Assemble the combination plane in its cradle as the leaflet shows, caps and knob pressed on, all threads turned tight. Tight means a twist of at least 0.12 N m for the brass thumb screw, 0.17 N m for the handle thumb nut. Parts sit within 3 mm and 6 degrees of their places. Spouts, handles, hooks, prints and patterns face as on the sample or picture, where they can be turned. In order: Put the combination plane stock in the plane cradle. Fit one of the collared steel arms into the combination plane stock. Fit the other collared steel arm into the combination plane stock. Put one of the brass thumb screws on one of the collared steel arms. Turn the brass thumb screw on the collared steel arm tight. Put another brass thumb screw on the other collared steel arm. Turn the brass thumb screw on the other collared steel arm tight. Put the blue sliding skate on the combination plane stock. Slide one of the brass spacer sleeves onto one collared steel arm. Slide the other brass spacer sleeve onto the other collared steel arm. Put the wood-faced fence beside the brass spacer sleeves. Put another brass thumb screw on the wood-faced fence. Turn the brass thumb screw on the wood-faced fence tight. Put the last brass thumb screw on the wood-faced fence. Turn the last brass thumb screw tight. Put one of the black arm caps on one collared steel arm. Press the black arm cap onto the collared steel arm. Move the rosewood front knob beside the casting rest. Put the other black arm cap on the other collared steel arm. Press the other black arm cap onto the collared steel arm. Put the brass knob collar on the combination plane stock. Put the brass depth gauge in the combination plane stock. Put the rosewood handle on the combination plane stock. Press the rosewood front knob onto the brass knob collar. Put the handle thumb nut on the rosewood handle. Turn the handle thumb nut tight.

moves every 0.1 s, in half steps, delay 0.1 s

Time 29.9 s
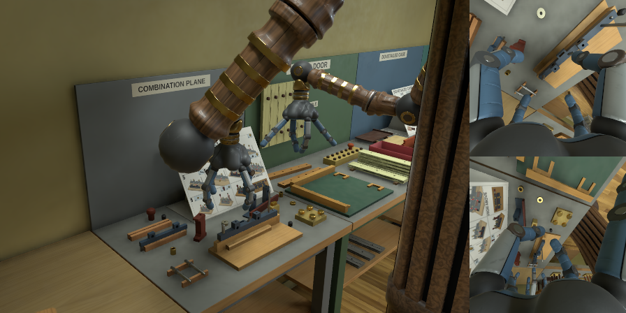C519 R562619624499598478529479407022t500479679i646500657m500520679r354500658e647571581 L495635550500600500573500569129t500574678i574500679m500426679r426500679e478559447

R480500399500518494500e521502497 L405500460
R474500401500520494500e513494510 L407498461
R468500404502520496500e507488520 L407498461
R459500406502518496500e496480532 L407498461
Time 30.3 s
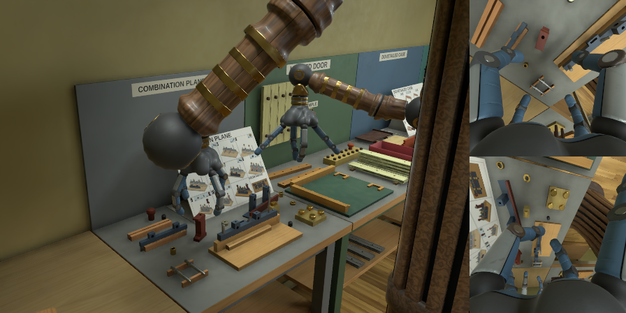C519 R557619601500598481514481403022t500479679i646500657m500520679r354500658e652572578 L473635542501600501573499568129t500574678i574500679m500426679r426500679e473553437

R453500408502518496500e481474542 L407498461
R447498413503520497500e466468550 L408498460
R440498417502520499500e449478533 L407498461
R432500424502520499500e432494503 L409498461
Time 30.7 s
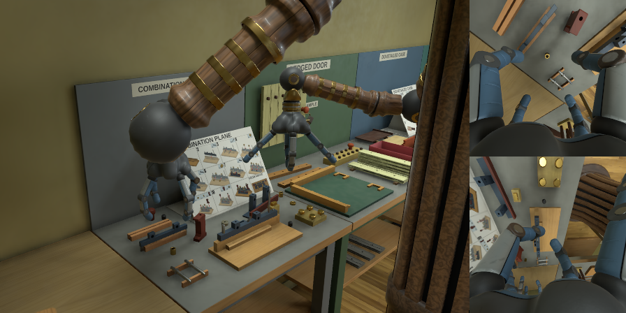C519 R546619581500599484498484401022t500479679i646500657m500520679r354500658e649567586 L452635533501600501573499569129t500574678i574500679m500426679r426500679e469547431

R429500429503520497500 L408496460
R426498432504518499500 L408496460e482476497
R421498435503518500500 L409496461e479474503
R421498438503518500500 L411496463e481476506
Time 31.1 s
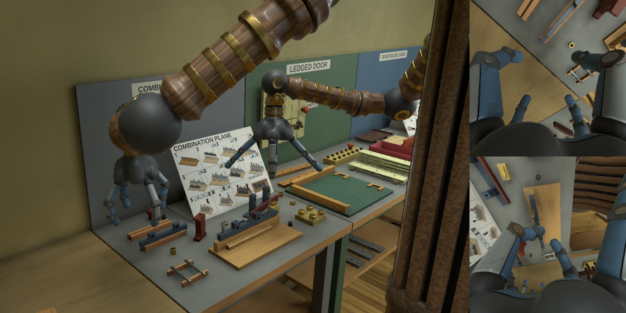C519 R530619565501599487483487402022t500479679i646500657m500520679r354500658e632567585 L431635524501600500573499569129t500574678i574500679m500426679r426500679e466542428

R424498444503518500500 L415498465e482480510
R440498457504514502500 L433498473e486484512
R460498471503508503500 L458496481
R480498486501504502500 L480494488
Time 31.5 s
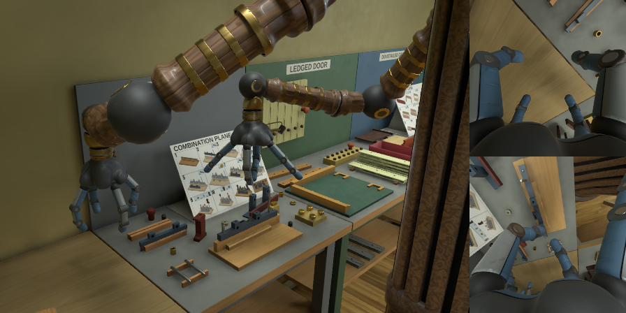C519 R514619553501599489471490405022t500479679i646500657m500520679r354500658e615564581 L412635517501600501573499569129t500574678i574500679m500426679r426500679e462537429

L496496495
R503496500500500503500
hold
hold
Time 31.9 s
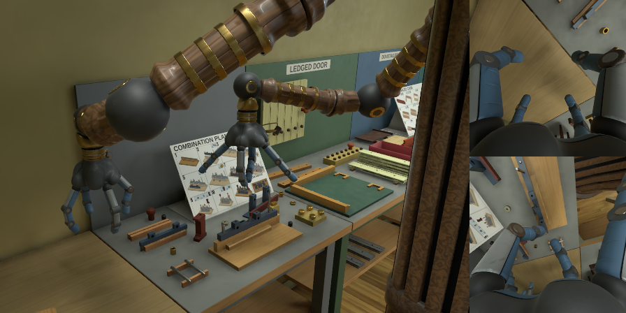C519 R511619551500599490469490405022t500479679i646500657m500520679r354500658e612563581 L409635516501600501573499569129t500574678i574500679m500426679r426500679e461537429

R502500499
hold
hold
hold
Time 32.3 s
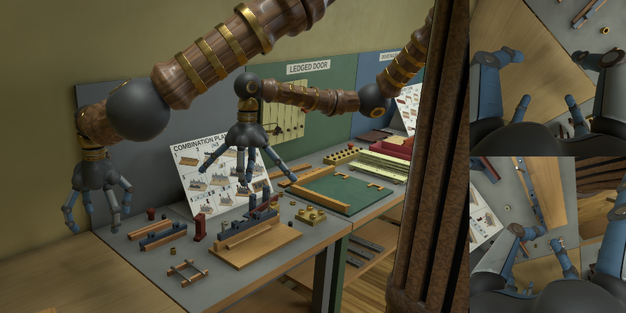C519 R511619551500599489469490405022t500479679i646500657m500520679r354500658e612563581 L409635515500600501573499569129t500574678i574500679m500426679r426500679e462537429

hold
hold
R504498502 L506496500
R505498503
hold
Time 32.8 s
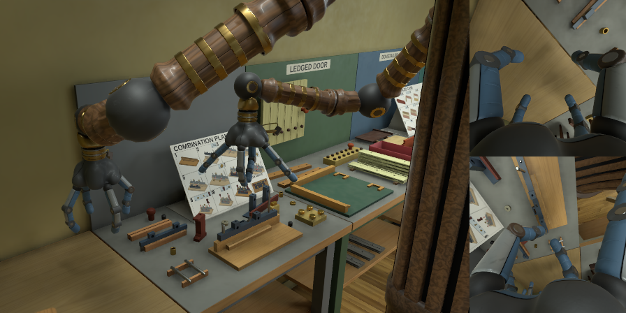C519 R511619551500599489469490405022t500479679i646500657m500520679r354500658e612563581 L409635516500600501573499569129t500574678i574500679m500426679r426500679e462537429

R504500499
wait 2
L503496500
hold
R503496500e494502505 Le494504505
Re492508506
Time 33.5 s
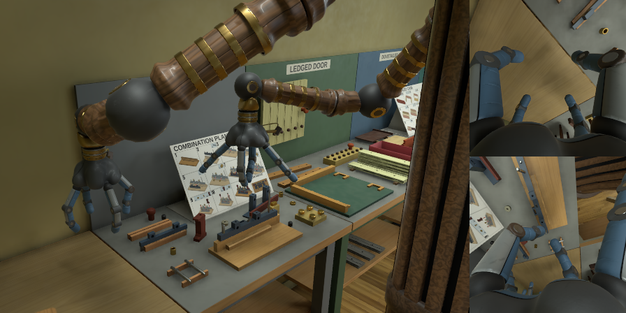C519 R511619551500599489469490405022t500479679i646500657m500520679r354500658e613563581 L409635516500600501573499569129t500574678i574500679m500426679r426500679e462537429

Re491510505 Le494510502
Re491510505 Le494510502
Re491512508 Le494514502
Re491516508 Le493516501
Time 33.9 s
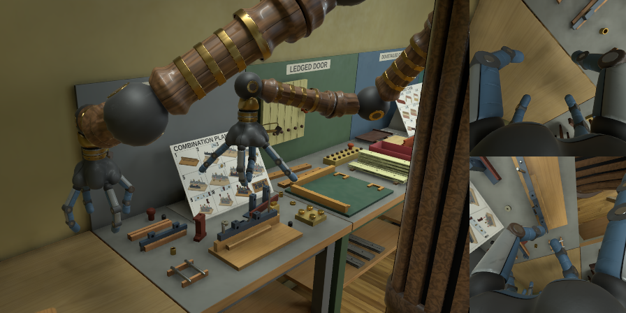C519 R511619551500599489469490405022t500479679i646500657m500520679r354500658e612566582 L409635516500600501573499569129t500574678i574500679m500426679r426500679e461539428

Re488518508 Le493516501
Re488520508 Le493518501
R504498499e487522509 Le492520499
Re487522509 L503496500e492522499
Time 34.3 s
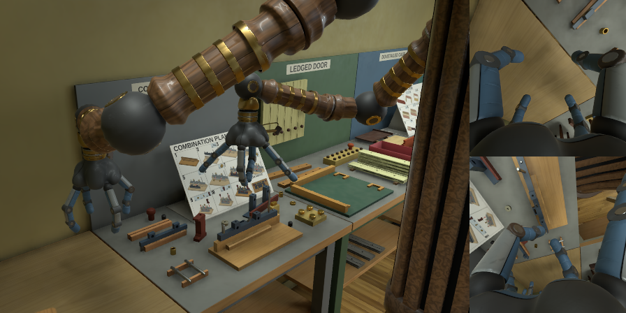C519 R511619551500599490469490405022t500479679i646500657m500520679r354500658e611571583 L409635516500600501573499569129t500574678i574500679m500426679r426500679e460542426

Re485522510 Le492522499
Re485524510 Le490522501
Re484526509 Le490524501
Re484526509 Le490524501
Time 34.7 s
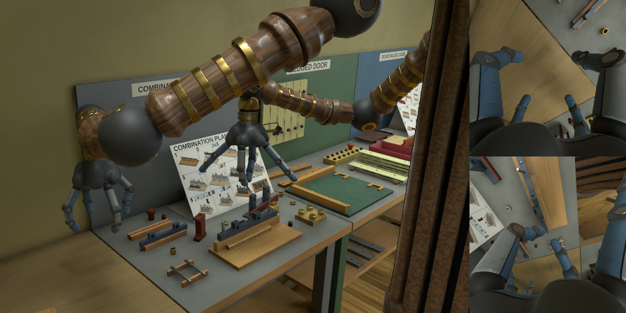C519 R511619551500599490469490405022t500479679i646500657m500520679r354500658e609577585 L409634516500600501573499569129t500574678i574500679m500426679r426500679e458547424

Re482524510 Le490524501
Re482524510 Le490524501
Re482524510 Le491524502
Re482524510 Le491524502
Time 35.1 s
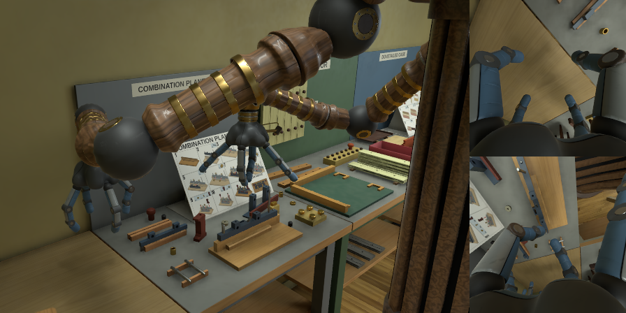C519 R511619551500599490469490405022t500479679i646500657m500520679r354500658e606583587 L409634516500600501573499569129t500574678i574500679m500426679r426500679e457553423

Re481524508 Le491524502
Re481522508 Le491524502
Re482518513 Le490524503
Re481510521 Le490524503
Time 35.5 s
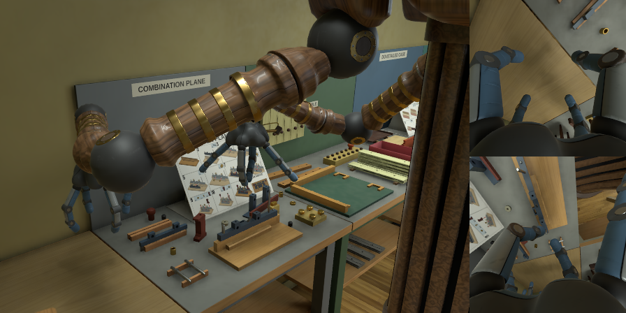C519 R511619551500599490469490405022t500479679i646500657m500520679r354500658e603589589 L409634516500600501573499569129t500574678i574500679m500426679r426500679e455558421

Re482506526 Le490522503
Re482504526 Le490522503
Re484506524 Le491524505
Re484506521 Le491524505
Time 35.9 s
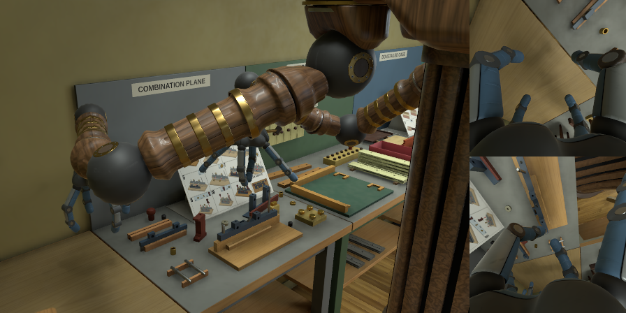C519 R511619551500599490469490405022t500479679i646500657m500520679r354500658e600591594 L409634516500600501573499569129t500574678i574500679m500426679r426500679e453563420

Re484506519 Le491522505
R503500500e486506517 Le491520505
Re486506514 Le491518505
Re489504512 Le492514506
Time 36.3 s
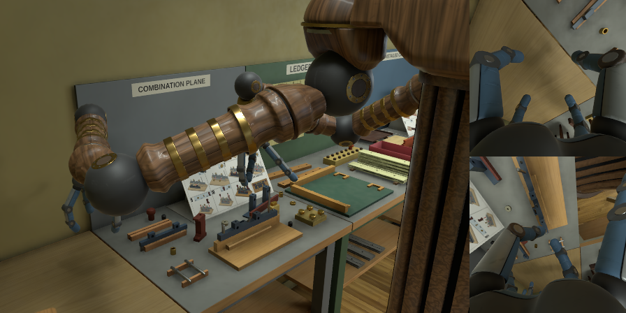C519 R511619551500599490469490405022t500479679i646500657m500520679r354500658e597593598 L409634516500600501573499569129t500574678i574500679m500426679r426500679e452568420

Re491502511 Le495512507
Re491500508 L504500499e495510507
Le497510505
hold
